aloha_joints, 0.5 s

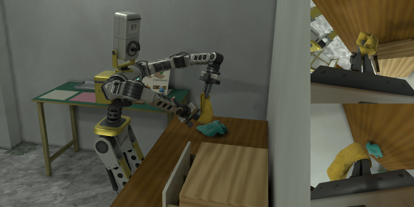R joints 113 48 -133 113 -58 1 90, 496 -76 1001, 46 74 -49, -62 -13 -77, 4. L joints 106 1 -93 40 126 -96 -77, 521 -34 1122, -21 -35 -91, 86 -52 0, 7. Torso joints 421. Base. Camera 771 -1833 1679, -27 91 -32, 96 28 -2
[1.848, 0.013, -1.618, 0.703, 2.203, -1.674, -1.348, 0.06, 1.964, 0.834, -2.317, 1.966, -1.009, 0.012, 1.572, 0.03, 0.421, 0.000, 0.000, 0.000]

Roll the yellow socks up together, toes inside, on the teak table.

[1.812, 0.220, -1.643, 1.144, 2.196, -1.498, -1.205, 0.04, 1.963, 0.836, -2.317, 1.966, -0.483, 0.009, 2.041, 0.00, 0.420, 0.000, 0.000, 0.000]
